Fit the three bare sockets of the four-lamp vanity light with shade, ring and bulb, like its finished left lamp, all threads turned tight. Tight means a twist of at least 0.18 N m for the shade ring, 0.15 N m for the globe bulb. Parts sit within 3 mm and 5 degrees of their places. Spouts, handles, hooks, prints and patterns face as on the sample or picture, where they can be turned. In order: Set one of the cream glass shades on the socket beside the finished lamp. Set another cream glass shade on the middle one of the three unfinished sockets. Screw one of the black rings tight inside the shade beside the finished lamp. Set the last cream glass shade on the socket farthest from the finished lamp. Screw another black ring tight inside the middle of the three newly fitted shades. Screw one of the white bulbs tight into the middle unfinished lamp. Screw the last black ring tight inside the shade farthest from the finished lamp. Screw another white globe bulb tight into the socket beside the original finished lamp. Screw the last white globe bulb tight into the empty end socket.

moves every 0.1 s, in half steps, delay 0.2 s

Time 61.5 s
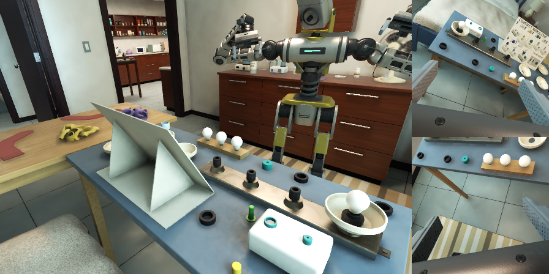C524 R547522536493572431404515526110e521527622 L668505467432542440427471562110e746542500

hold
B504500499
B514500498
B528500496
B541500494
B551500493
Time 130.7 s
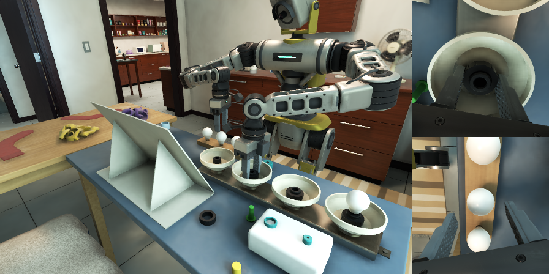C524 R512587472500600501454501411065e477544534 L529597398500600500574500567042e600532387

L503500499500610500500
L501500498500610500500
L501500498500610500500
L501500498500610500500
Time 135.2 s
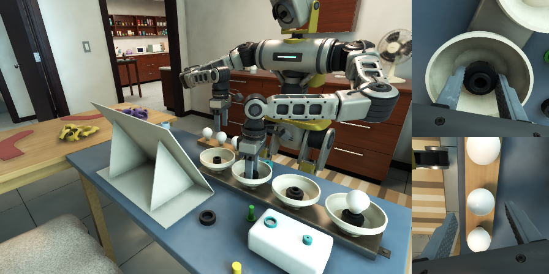C524 R512587472500600501454501411065e477544534 L530597398500600500453500412041e601539388

L500500500500594500500
L500500500500604500500
L500500500500608500500e497484497
L502500501500610500500
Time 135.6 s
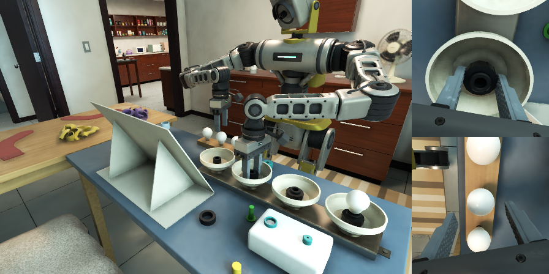C524 R512587472500600501454501411065e477544534 L530597398500600500425500434041e601538388

L502500501500610500500
L502500501500610500500
L502500501500610500500
L502500501500610500500
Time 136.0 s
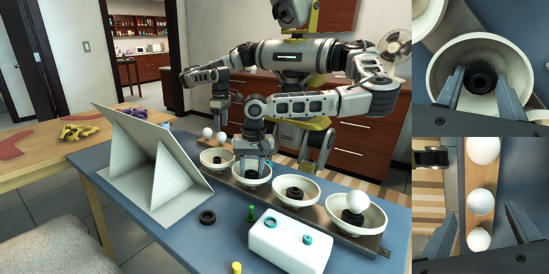C524 R512587472500600501454501411065e477544534 L529597398500600500402500520041e601535388

L502500501500610500500
L502500501500612500500
L502500501500612500500
L502500501500610500500
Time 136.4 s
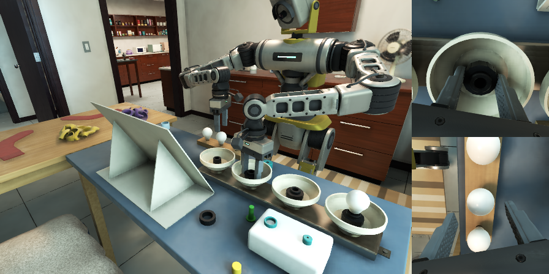C524 R512587472500600501454501411065e477544534 L529597398500600500440500580041e600534387

L503500499500610500500
L503500499500610500500
L503500499500610500500
L503500499500610500500
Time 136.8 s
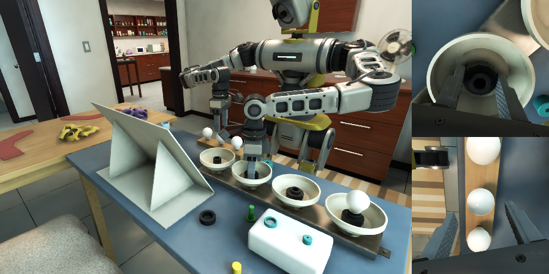C524 R512587472500600501454501411065e477544534 L529598398500600500530500595041e600532387

L503500499500610500500
L503500499500610500500
L503500499500610500500
L501500498500610500500
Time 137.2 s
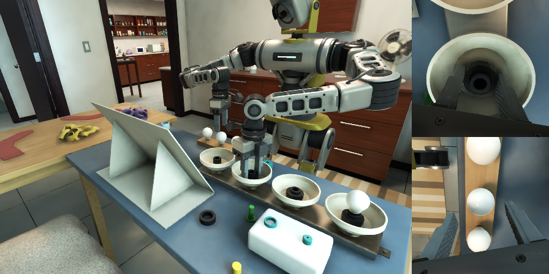C524 R512587472500600501454501411065e477544534 L529598398500600500591500542041e600531387

L501500498500610500500
L501500498500610500500
L501500498500610500500
L501500498500608500500
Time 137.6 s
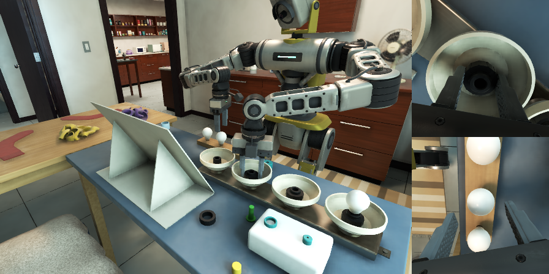C524 R512587472500600501454501411065e477544534 L530598398500600500592500461041e600530387

L501500498500594500500
L501500498500576500500
L500500500500554500500
L500500500500530500510
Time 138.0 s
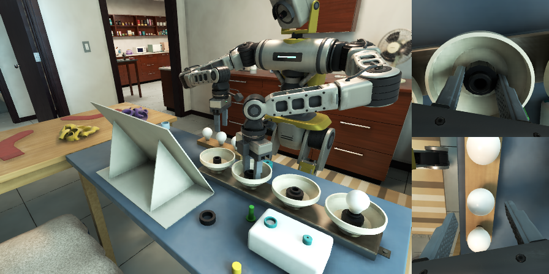C524 R512587472500600501454501411065e477544534 L530598398500600500537500407041e600529387

L500500500500506500500
L500498500500484500500
L500498500500456500500e503494499
L500500500500432500500
